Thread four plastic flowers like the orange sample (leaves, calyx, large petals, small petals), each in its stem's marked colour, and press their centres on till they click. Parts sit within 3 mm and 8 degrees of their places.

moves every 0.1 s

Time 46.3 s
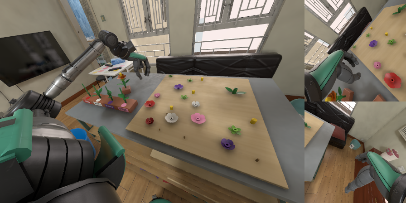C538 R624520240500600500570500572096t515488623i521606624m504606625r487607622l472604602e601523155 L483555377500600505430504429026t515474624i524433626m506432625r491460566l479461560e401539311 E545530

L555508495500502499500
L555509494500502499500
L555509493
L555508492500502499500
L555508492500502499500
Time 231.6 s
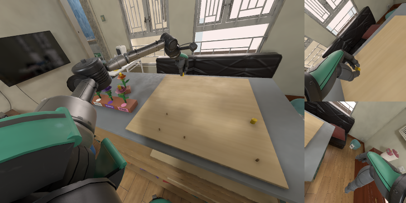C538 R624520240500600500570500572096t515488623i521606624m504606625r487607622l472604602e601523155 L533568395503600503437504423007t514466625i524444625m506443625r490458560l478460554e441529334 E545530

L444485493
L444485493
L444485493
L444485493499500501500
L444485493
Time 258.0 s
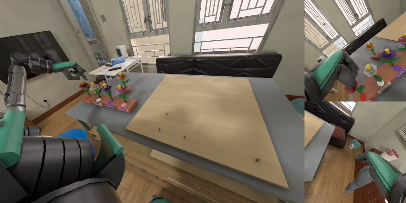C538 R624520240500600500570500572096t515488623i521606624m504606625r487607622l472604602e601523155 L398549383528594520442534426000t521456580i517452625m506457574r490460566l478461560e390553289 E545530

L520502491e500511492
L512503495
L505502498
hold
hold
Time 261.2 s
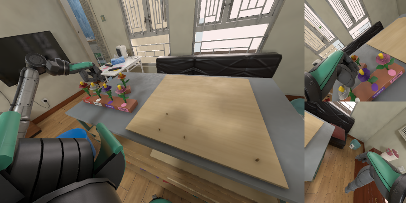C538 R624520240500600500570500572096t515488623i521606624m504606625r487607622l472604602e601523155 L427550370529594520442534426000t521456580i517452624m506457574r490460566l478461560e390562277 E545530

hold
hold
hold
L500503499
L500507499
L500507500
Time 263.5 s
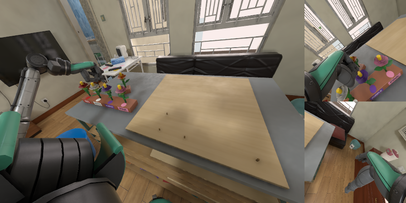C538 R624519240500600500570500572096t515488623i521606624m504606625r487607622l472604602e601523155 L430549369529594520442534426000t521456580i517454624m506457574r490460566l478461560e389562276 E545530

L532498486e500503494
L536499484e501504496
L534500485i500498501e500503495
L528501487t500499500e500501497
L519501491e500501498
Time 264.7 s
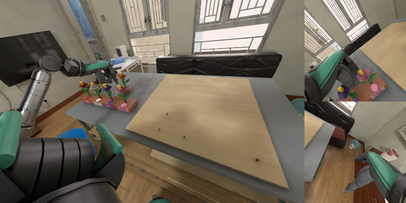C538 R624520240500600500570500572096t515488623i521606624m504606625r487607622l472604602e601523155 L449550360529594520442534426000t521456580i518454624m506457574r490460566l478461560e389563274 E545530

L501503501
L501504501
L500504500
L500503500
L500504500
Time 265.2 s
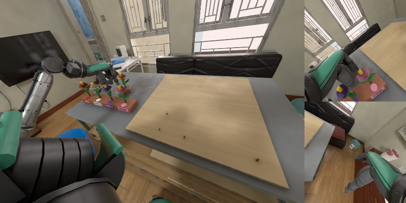C538 R624520240500600500570500572096t515488623i521606624m504606625r487607622l472604602e601523155 L450551360529594520442534426000t521456580i518454624m506457574r490460566l478461560e389564273 E545530

L499506500
L499508501
L499510501
L499512502
L499512502i500497501
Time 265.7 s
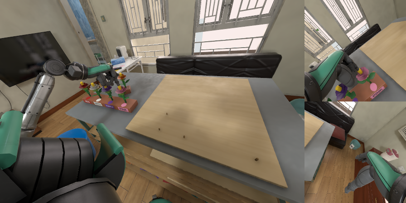C538 R624520240500600500570500572096t515488623i521606624m504606625r487607622l472604602e601523156 L449553361530593521443535426000t521456580i517454624m506457574r490460566l478461560e389565272 E545530

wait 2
Li499497501
L500510502i499496501
L500507502i499497501
L500504502
L500500502
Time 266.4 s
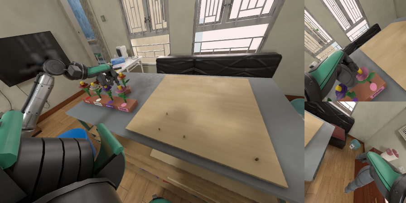C538 R624520240500600500570500572096t515488623i521606624m504606625r487607622l472604602e601523156 L449553360530593521442535426000t521456580i517452624m506457574r490460566l478461560e389564272 E545530

L500496501e501500505
L500489500
L501482500
L507476502i500501500
L515473504i500502499
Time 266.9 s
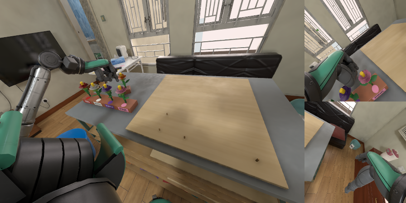C538 R624520240500600500570500572096t515488623i521606624m504606625r487607622l472604602e601523155 L451546361529594520442534426000t521456580i517450625m506457574r490460566l478461560e389562277 E545530

L525471508
L533471510e503478535
L538471512e507478539
L538471511
L533474510
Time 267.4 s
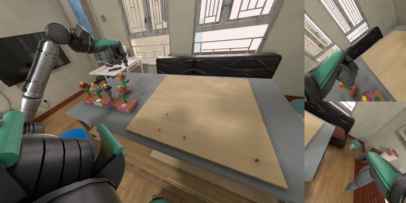C538 R624520241500600500570500572096t515488623i521606624m504606625r487607622l472604602e601523155 L467532366529594520442534426000t521456580i517452624m506457574r490460566l478461560e392550295 E545530

L526480508
L518486505
L511491503
L505495501
hold
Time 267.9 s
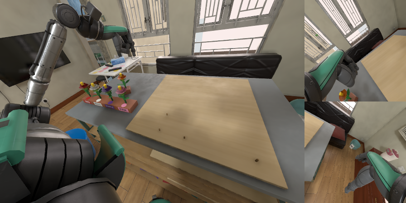C538 R624520241500600500570500572096t515488623i521606624m504606625r487607622l472604602e601523155 L476525368529594520442534426000t521456580i517452624m506457574r490460566l478461560e395543303 E545530

L500500500
hold
Li500502500
Lt500500507i499493502m500500504r500500501
Lt498509529i499478505m499496521r500502513l500502505
Lt496533542i500456503m498473543r498490539l500500526
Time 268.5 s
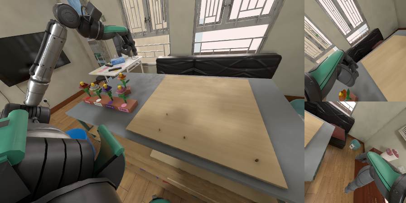C538 R624520241500600500570500572096t515488623i521606624m504606625r487607622l472604602e601523155 L476525368529594520442534426000t520459600i516437628m505456589r490462575l478463563e395543303 E545530

Lt495551533i503454498m499448544r497453553l497475546
Lt497544515i501466496m499449527r496436539l494439537
Lt498527500i502484496m500468507r499445514l492439515
Li503492498m500484500r501479500l498464497
Lt499504498m500490499r501491498l501488495
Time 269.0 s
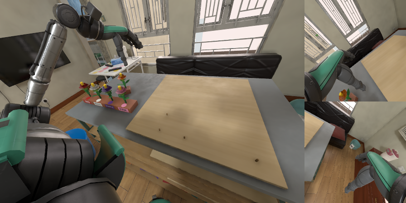C538 R624520241500600500570500572096t515488623i521606624m504606625r487607622l472604602e601523155 L476525368529594520442534426096t515511623i520395624m504398626r487397623l471401605e395543303 E545530

Lt500502500m500494500l502496498
hold
hold
Ll500498499
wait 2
Ll499499499
hold
Ll500499500
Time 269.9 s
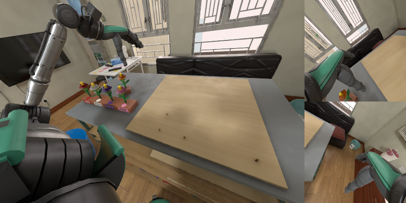C538 R624520241500600500570500572096t515488623i521606624m504606625r487607622l472604602e601523155 L476525368529594520442534426096t515512623i521394624m504394626r487393622l472396602e395543303 E545530

Ll500499500
hold
hold
hold
hold
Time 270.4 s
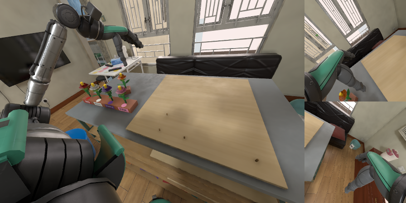C538 R624520241500600500570500572096t515488623i521606624m504606625r487607622l472604602e601523155 L476525368529594520442534426096t515512623i521394624m504394626r487393622l472395602e395543303 E545530

hold
hold
hold
hold
hold
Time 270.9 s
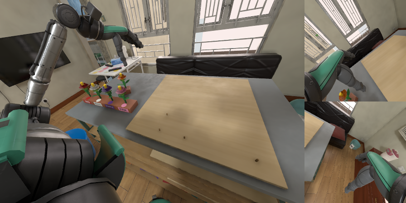C538 R624520241500600500570500572096t515488623i521606624m504606625r487607622l472604602e601523155 L476525368529594520442534426096t515512623i521394624m504394626r487393622l472395602e395543303 E545530

done
